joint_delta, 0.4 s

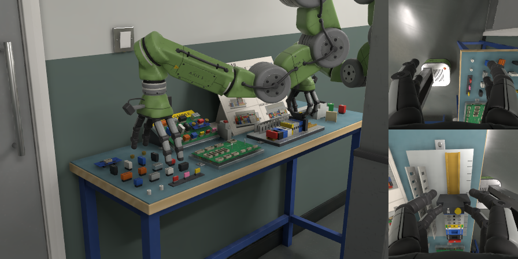R joints 21 -31 61 75 131 132 -69, 392 -319 86, 0 -1 -100, -100 1 0, 61, tips 18 -39 147, 18 39 147, -18 28 147, -18 -28 147. L joints 58 -23 71 66 119 150 -122, 279 518 163, 0 0 -100, 100 -4 0, 126, tips 18 74 147, 18 -74 147, -18 -74 147, -18 74 147. Torso joints 831. Base. Camera -567 1185 545, 69 -66 -29, -69 -72 -1

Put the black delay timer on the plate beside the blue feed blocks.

R502504485501511484509501t500500500i500500500m500486496r500514496 L499500500500499500500500
